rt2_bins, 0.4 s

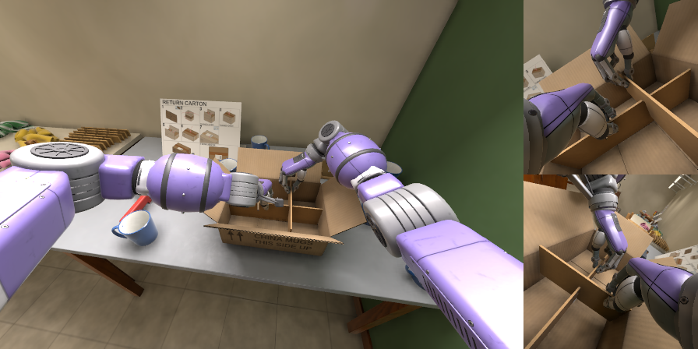R 599 -34 897, -7 1 -100, -10 99 2, 0, tips 14 39 125, 23 55 125, 5 53 125, -10 43 56. L 538 44 873, 6 -11 -99, -99 9 -7, 0, tips 16 -39 124, 24 -54 125, 7 -53 125, -10 -43 56. Base. Head 7 41. Camera 164 11 1337, 75 10 -66, 13 -99 0

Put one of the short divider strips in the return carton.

0 128 128 120 128 128 128 255 128 128 128 128 128 128 128 128 128 128 128 128 128 128 127 128 128 128 255 128 128 128 128 128 128 128 128 128 128 128 128 128 128 128 128 128
